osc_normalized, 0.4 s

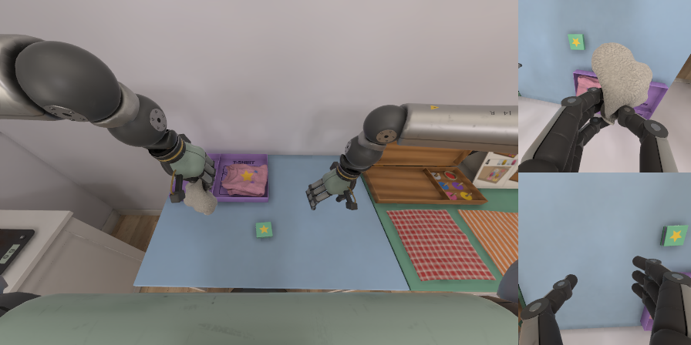R 422 -229 929, 0 8 -100, -12 99 8, 82, tips 0 -51 145, 23 49 147, 0 49 147, -23 49 147. L 405 146 1071, 23 -15 -96, 0 99 -16, 5, tips 0 17 143, 23 2 146, 0 -5 147, -23 7 142. Base. Head 0 52. Camera 130 0 1451, 62 0 -79, 0 -100 0

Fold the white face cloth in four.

[0.000, 0.000, 0.000, 0.000, 0.000, 0.000, -0.29, 0.000, 0.000, 0.000, 0.000, 0.000, 0.000, 0.000, 0.000, 0.000, 0.000, 0.000, 0.000, 0.051, -0.063, 0.132, -0.014, -0.031, -0.045, 0.99, 0.000, 0.000, 0.000, 0.000, 0.000, 0.000, 0.000, 0.000, 0.000, 0.000, 0.000, 0.000, 0.000, 0.000, 0.000, 0.000, 0.000]
